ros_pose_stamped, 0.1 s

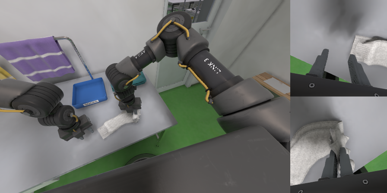R 412 -30 877, -6 -13 -99, -28 -95 14, 7. L 351 233 885, 0 0 -100, 43 -90 0, 42. Base. Head -15 52. Camera 123 -19 1399, 59 -16 -79, -26 -97 0
right_pose: {position: {x: 0.4119, y: -0.0302, z: 0.8770}, orientation: {x: 0.987, y: -0.141, z: -0.019, w: 0.069}}
right_gripper: {position: 0.0071}
left_pose: {position: {x: 0.3507, y: 0.2330, z: 0.8850}, orientation: {x: -0.975, y: -0.221, z: 0.001, w: 0.000}}
left_gripper: {position: 0.0417}
base: {forward: 0.0000, left: 0.0000, turn_left: 0.000}
head: {pan: -0.261, tilt: 0.908}

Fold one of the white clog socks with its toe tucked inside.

right_pose: {position: {x: 0.4184, y: -0.0107, z: 0.8728}, orientation: {x: 0.987, y: -0.132, z: -0.025, w: 0.086}}
right_gripper: {position: 0.0068}
left_pose: {position: {x: 0.3506, y: 0.2330, z: 0.8849}, orientation: {x: -0.975, y: -0.221, z: 0.001, w: 0.000}}
base: {forward: -0.0001, left: 0.0000, turn_left: 0.000}
